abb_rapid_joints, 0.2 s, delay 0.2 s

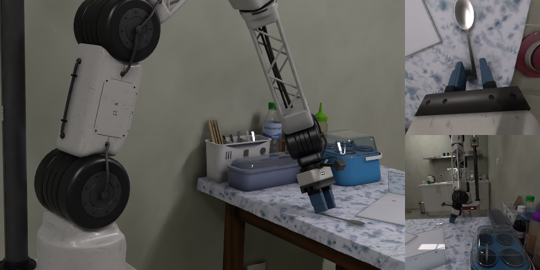R joints -6 14 29 107 -47 36 -56, 734 -4 26, 10 -43 -90, -97 -23 0, 30. Camera -557 -1260 558, 56 80 -19, 82 -57 4
MoveAbsJ [-6.3,14.2,28.9,107.4,-47.5,36.1,-56.2], vmax, fine, tool0;
g_MoveTo 30.0;

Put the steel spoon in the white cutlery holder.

MoveAbsJ [-6.3,14.6,29.4,107.1,-48.2,35.8,-55.2], vmax, fine, tool0;
g_MoveTo 0.0;
